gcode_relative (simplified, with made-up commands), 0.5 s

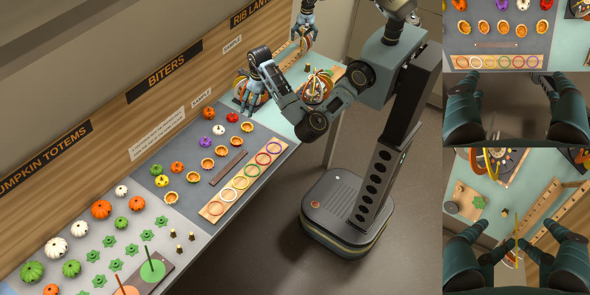R 514 -160 235, 0 0 -100, 81 59 0, 87, tips 19 -52 131, 19 51 131, -19 8 129, -19 -8 129. L 338 458 339, 0 0 -100, 0 -100 0, 112, tips 19 66 131, 19 -66 131, -19 -66 131, -19 66 131. Base. Camera -385 1499 1514, 44 -50 -75, -76 -64 -2

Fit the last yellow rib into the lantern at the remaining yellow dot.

T1 G91 G1 X-37.7 Y68.0 Z5.5 A0.2 B-0.2 C-40.5 S86.6
T2 G91 G1 X-0.2 Y0.3 Z-0.1
